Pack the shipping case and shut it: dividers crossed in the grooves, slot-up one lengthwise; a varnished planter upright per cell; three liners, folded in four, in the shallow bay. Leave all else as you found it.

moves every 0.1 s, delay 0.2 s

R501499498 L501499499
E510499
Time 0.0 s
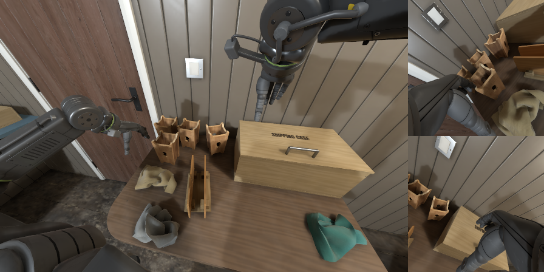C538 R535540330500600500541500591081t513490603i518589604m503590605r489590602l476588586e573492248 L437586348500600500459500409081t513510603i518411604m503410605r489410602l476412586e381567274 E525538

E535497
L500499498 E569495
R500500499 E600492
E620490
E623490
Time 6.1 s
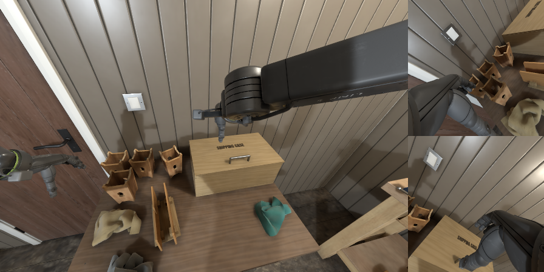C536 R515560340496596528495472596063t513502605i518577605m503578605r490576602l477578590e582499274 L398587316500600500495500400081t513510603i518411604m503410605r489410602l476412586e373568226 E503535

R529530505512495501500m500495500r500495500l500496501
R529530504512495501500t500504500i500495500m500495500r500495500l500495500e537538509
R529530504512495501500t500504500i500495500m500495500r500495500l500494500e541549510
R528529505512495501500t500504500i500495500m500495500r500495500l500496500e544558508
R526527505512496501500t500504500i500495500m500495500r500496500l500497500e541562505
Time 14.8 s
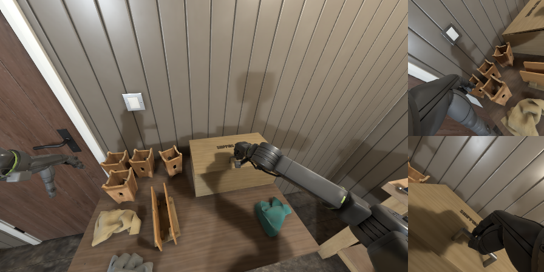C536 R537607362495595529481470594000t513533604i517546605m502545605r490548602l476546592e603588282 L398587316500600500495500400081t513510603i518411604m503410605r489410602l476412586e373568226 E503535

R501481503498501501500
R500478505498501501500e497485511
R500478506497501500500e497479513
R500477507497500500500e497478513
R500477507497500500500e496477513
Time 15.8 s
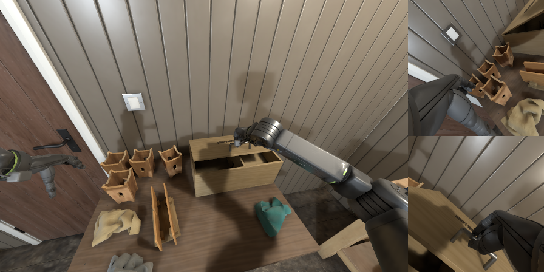C536 R536593368496597523481477595000t513533604i517545605m503545605r490548602l476546592e601574290 L398587316500600500495500400081t513510603i518411604m503410605r489410602l476412586e373568225 E503535

hold
R502496498
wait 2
R502495499499501501500l501495498
R501492502
R500487505498501500500e495487507
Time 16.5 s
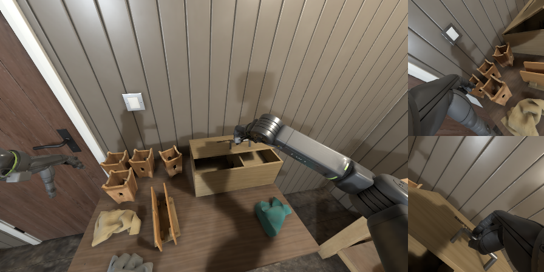C536 R536592368496597522481477595000t512533604i517545605m503545605r490548602l476546592e601573290 L398587315500600500495500400081t513510603i518411604m503410605r489410602l476412586e373568225 E503535

R500484507e494483508
R500480510498501500500e492480510
R499478513497501500500e489480511
R499477515497501500500e485480513
R498477516497501500500e484477513
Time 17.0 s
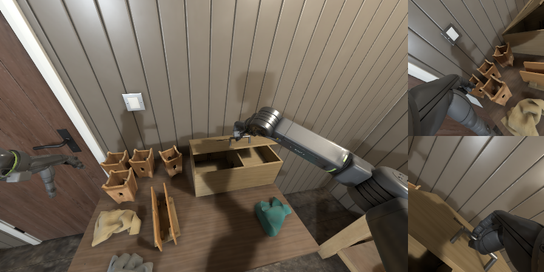C536 R535586372496598519481481596000t513533604i517545605m503544605r490548602l476546592e598566294 L398587315500600500495500400081t513510603i518411604m503410605r489410602l476412586e373568225 E503535

R498477518497501500500e483478512
R498478519497501500500e481479513
R498479519497501500500i500490496m501495498r500497499e479478512
R498480520497501500500e478478511
R498481521498501500500e476479511 Le500499502
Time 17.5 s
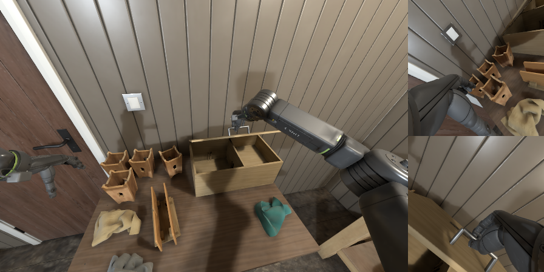C536 R534579379497599514480486597000t512533604i517545605m503544605r490548602l476546592e591558299 L398587315500600500495500400081t513510603i518411604m503410605r489410602l476412586e373568225 E503535

R498481521498501500500
R498484520498501500500
R498486517498501500500
R499489513i499491496m500497498r500497499
R500491509499501500500
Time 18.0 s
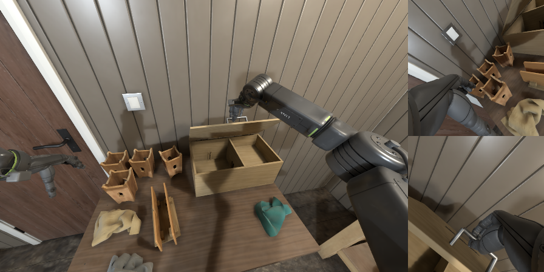C536 R532573388498600509480490598000t513533604i518544605m503543605r490547602l476546592e581551303 L398587315500600500495500400081t513510603i518411604m503410605r489410602l476412586e373568225 E503535

hold
hold
R502496499
hold
hold
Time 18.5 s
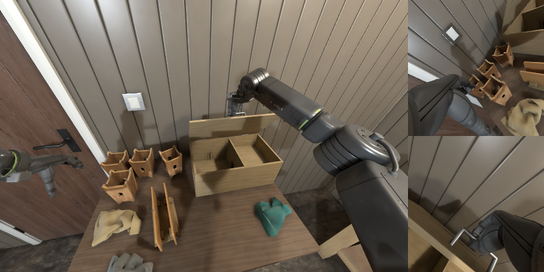C536 R531571392499600508480492598000t513534604i517544605m503543605r489547602l476546592e577549304 L398587315500600500495500400081t513510603i518411604m503410605r489410602l476412586e373568225 E503535

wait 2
L502499499
L502500500501499498500
L503502500501498497500e501506504
Rt502521491r500496498l501494498 L504503501501497496500
L506503502502496495500e502512507
L507504504502496494500e502515508
L509505506502496492500e502517508
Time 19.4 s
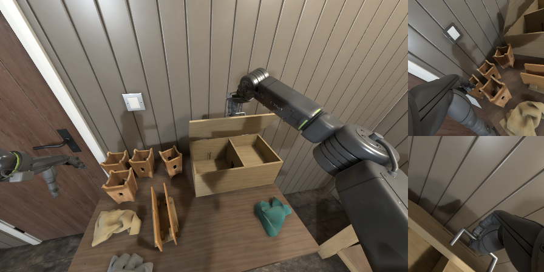C536 R531571392499600508480492598000t513534604i517544605m503543605r489547602l476546592e577549304 L399588316504600501498501400081t513510603i518411604m503410605r489410602l476412586e373570226 E503535

L512506507502496491500e503518511
L515506509503496490500e504518513
L519505512503496490500e504520516
L523504514503497489500e505520520
L527503517503498488500e506521524
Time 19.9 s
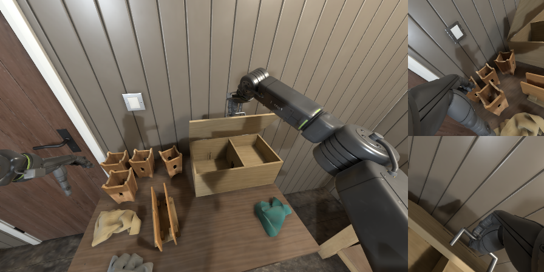C536 R531571392499600508480492598000t513534604i517544605m503543605r489547602l476546592e577549304 L404591320517598504504504400081t513510603i518411604m503410605r489410602l476412586e375578230 E503535

Rm501498499l501494498 L532501519504499488500e507521526
L537499521504500488500e508520531
L542496522504501488500e509518535
L548492523504502489500e510515540
L552488523504503490500e511511543
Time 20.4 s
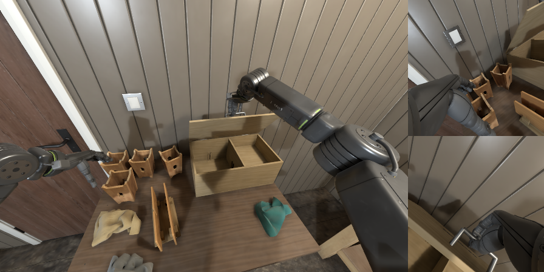C536 R531571392499600508480492598000t513534604i517544605m504543605r489547602l476546592e577549304 L418591329533594509507507400081t513510603i518411604m503410605r489410602l476412586e378587240 E503535

L556484522504504491500e513506547
L559480521504506492500e514501549
L561477519505506494500e515495551
L562475516505507497500e515489551
L562473513506507499500e515483550
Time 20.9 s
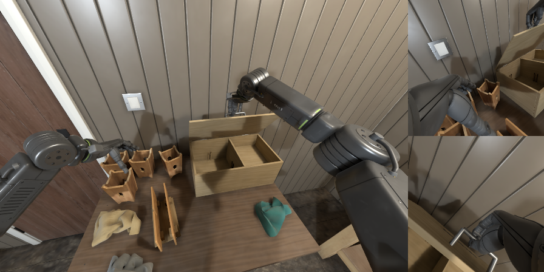C536 R531571392499600508480492598000t513534604i517544605m504543605r489547602l476546592e577549304 L441585339545589511502511401081t513510603i518411604m503410605r489410602l476412586e382589259 E503535

L560471510506507501500e516475549
Rm500499499l502493498 L558471507507506503500e515468546
L553472504508505505500e515462541
L548473502508504506500e514458536
L542475501508503508500e515454532
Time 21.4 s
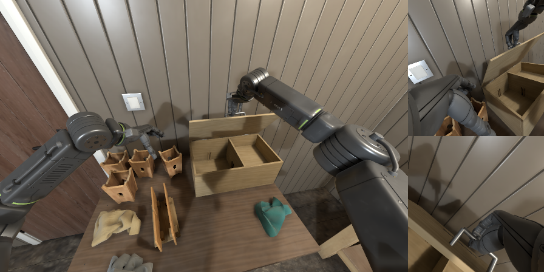C536 R531571391499600508480492598000t513533604i517544605m504544605r489547602l476545592e577549304 L464575345543589514493519402081t513510603i518411604m503410605r489410602l476412586e388578279 E503535

L535477500509501509500e514452526
L529478500509500510500e512449520
Re498498500 L522479501510498510500e511449514
L516481502510497511500e510448509
L509482503510496511500e508453504
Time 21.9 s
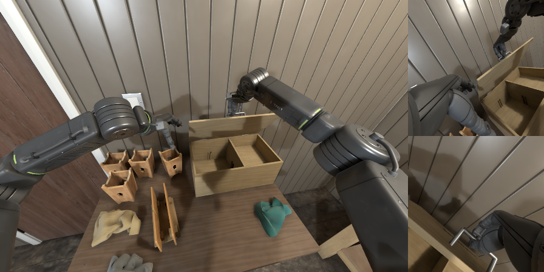C536 R531571391499600508480492598000t513533604i517544605m504544605r489547602l476545593e577549304 L478566346532591525488530405081t513510603i518411604m503410605r489410602l476412586e393558289 E503535

L503482504509495510500e508454500
L499483504509494509500e507456496
L495483504509494508500e506460493
L493484504508494508500e506464492
Rt501521491i500492497m500499500r501496498l503492497 L492484504508494507500e506469492
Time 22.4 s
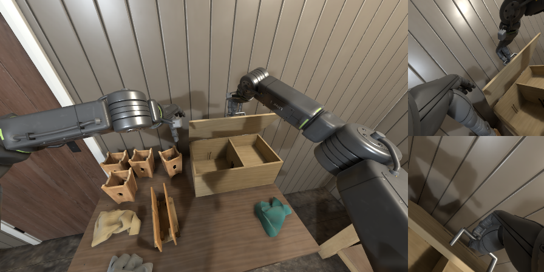C536 R531571391499600508480492598000t513533604i517544605m504544605r489547602l476545593e577548304 L478558349516590540490541410081t513510603i518411604m503410605r489410602l476412586e396539289 E503535

L491486503507494506500e505473492
L491487502506494505500e504477492
L492489501505495504500e504482494
L494491501504496503500e503487495
Le502492497
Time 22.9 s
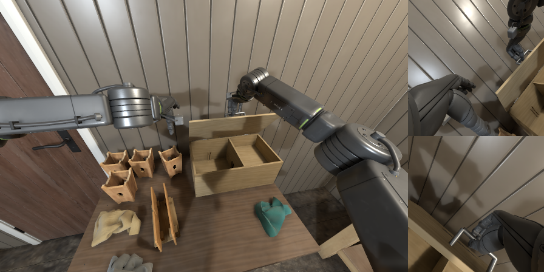C536 R531571391499600508480492598000t512533604i518544605m504544606r489547602l477545593e577549304 L474553352505587548494549413081t513510603i518411604m503410605r489410602l476412586e398528285 E503535

L499496499
Rt502521491
hold
hold
hold
hold
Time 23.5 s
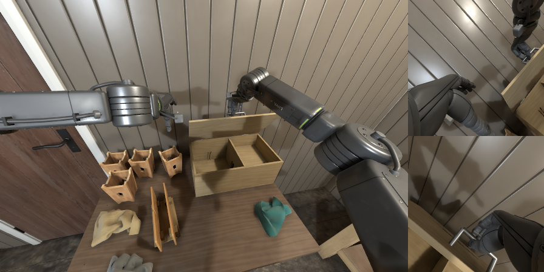C536 R531571391499600508480492598000t513533604i518544605m504544606r489546602l477545592e577548304 L473552352504587550494550413081t513510603i518411604m503410605r489410602l476412586e398525284 E503535

L501498497
L502498496
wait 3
L505500500t500499500i500501500m500502500r500502500l500501501
L509501503501499500500t500495501i500502501m500501500r500506500l500504502e511493506
L513503506501498500500t500485503i500508502m500505500r500505500e517487508
L515503508501497500500t500494501i500507501l500502501e522483508
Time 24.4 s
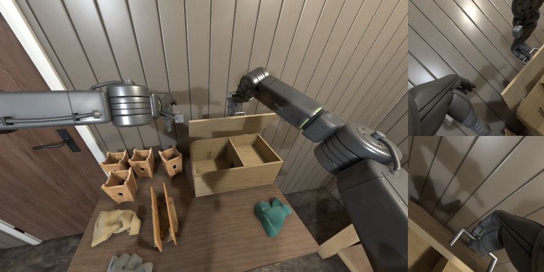C536 R531571391499600508480492598000t513533604i518544605m504544606r489546602l477545592e577548304 L474552352504587550494550413081t513510603i518412604m503411605r489411602l476413586e399524285 E503535

L516504510501497500500m500505500r500504500e523486510
L517504510501497500500t500500499i500503499m500505500r500505500l500502501e524487510
L517504510501497501500t500498499i500503499m500505500r500505500l500505503e524491512
L517504510501497501500t500497500i500504500m500505500r500505500l500506503e524494513
L517504510501497500500t500495500i500504500m500505500r500505500l501506503e525493511
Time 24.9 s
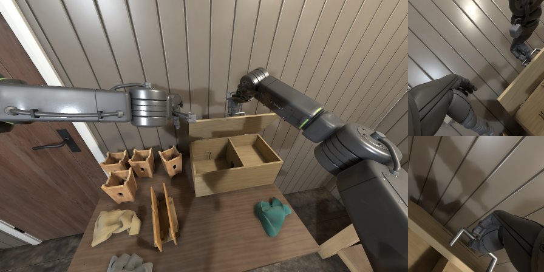C536 R531571391499600508480492598000t513533604i518544605m504544606r489546602l477545592e577549304 L480554357502586551498551414069t513501605i518421605m503418605r490419602l476417588e408518288 E503535

L517504510501497500500t500495500i500506500m500505500r500505500l501502501e526490509
L517504510501497500500i500505500m500505500r500505500l500504501e526491509
L516505510501497500500t500496500i500505500m500505500r500505500l500506501
L515506509501497500500t500495500i500505500m500505500r500505500
L513507509502497500500i500505500m500505500r500505500l500505500
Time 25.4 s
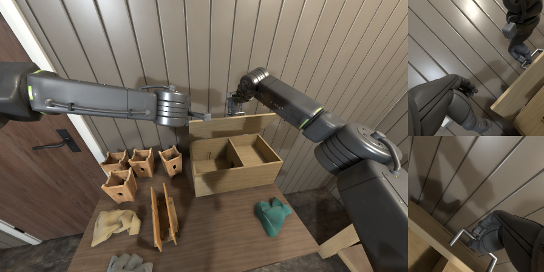C536 R531571391499600508480492598000t513533604i518544605m504544606r489546602l477545592e577549304 L486556362499586551501551414055t513495604i518428605m503426605r490427602l477424591e418515292 E503535

L512509510t500496500m500505500r500504500
L510510510t500497500m500501500
L508513511t500488499i500506500m500503500
L505515510500499500500t500499500i500501500m500501500
L503516510t500492499i500504499m500504499
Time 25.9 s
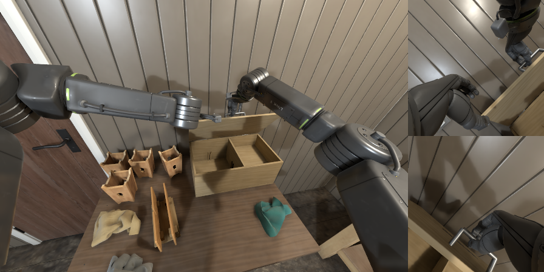C536 R531571391499600508480492598000t513533604i518544605m504544606r489546602l477545592e577549304 L491560367497585552504553415044t513489605i517433605m504432605r490433602l477431592e424517297 E503535

L501517510t500504500i500497500m500501500e507510508
L500517510e506510508
L500517509t500504501i500498501r500501500l500501500e505510507
L500513507t500501500
L500509505t500497500i500503500m500503500r500503500l500503500
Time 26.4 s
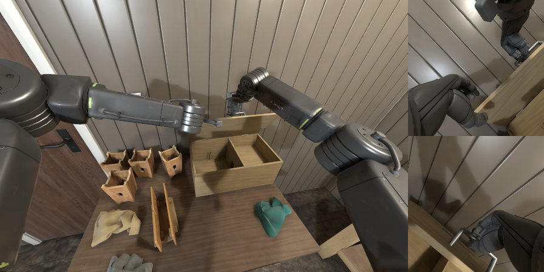C536 R531571391499600508480492598000t513533604i518544605m504544606r489546602l477545592e577548303 L492568372497585552505552415041t513487604i518434605m504434605r490433602l477431592e427521300 E503535

L500504503t500495500m500501500r500504500l500504500
L500500502t501488498i500506499m500503499r500506500l500506500
Rt501520491 L500498502t500497500i500505500m500504500r500504500l500504500
L500497501t500499500m500505500r500503500l500503500
L500497500i501500500m500499500
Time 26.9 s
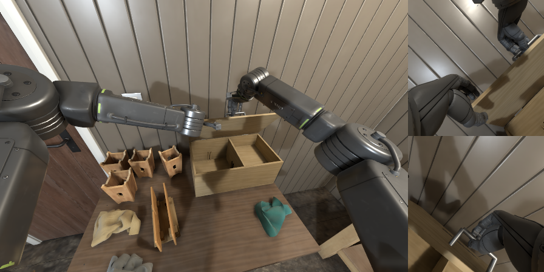C536 R531571391499600508480492598000t513533604i518544605m504544606r489546602l477545592e577548303 L492570375497585552505552415029t513479604i517439605m504436605r490438602l477437592e428523301 E503535

Lt500490498i500505499m500501500r500501500
Lt499500500i500501500m500502500
Lt500496499i500503500m500503500r500505500l500505500
Lt500503500i500498500r500501500l501500500
Li500498500r500499500l500499500
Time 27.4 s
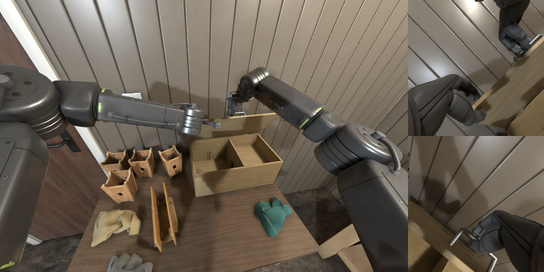C536 R531571391499600508480492598000t513533604i518544605m504544606r489546602l477545592e577548303 L492570375497585552505552415025t513479604i518443605m504440605r490440602l477439592e428523301 E503535

R501498497t501510496i499496498r500498499l501497499 Lt500502501
Rt500501500i500500501m500501500r500500501l500501500 Ll500499500
Rt500499500i500501500r500501500
Rt500499500i500501500m500502500r500502500l500501500
R501499499t500499499i500503499m500502499r500503500l501501499
Rt500499499m500503499r500503500l500503500
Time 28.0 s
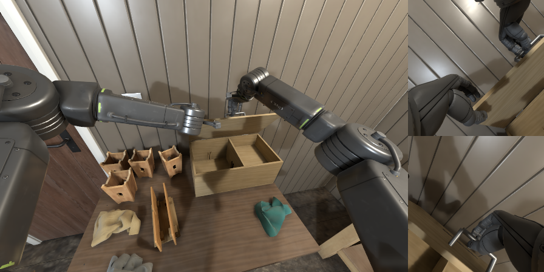C536 R531571391498600508480492598003t513530605i518546606m504546606r489548602l477546593e577548304 L491570375497585552505552415028t513481605i518441605m504441605r490440602l477439592e427523301 E503535

Rt500493499i500509499m500510499r500507500l499513500 Lt500499499
Rt499486499i500513500m500514500r500512500l497516500 Lt500498499
Rt499486499r500508500l499513499
Rt500494500r500505500l500506499
Ri499502500r500502500 L500499499t500497500
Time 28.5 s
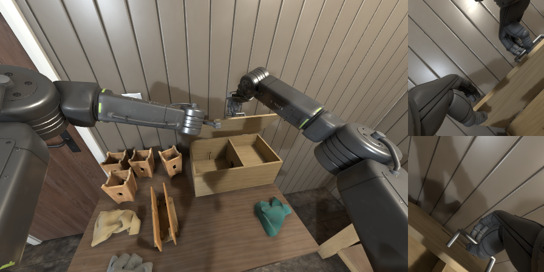C536 R531570392498600508481492598024t513520604i518557605m504557605r489558602l476560592e577548304 L491570376497585552505552415029t513482604i518441605m504441605r490440602l477439592e427523302 E503535

Rt500502501
Lt500496500
hold
Rt500501500
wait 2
Lt500496499
hold
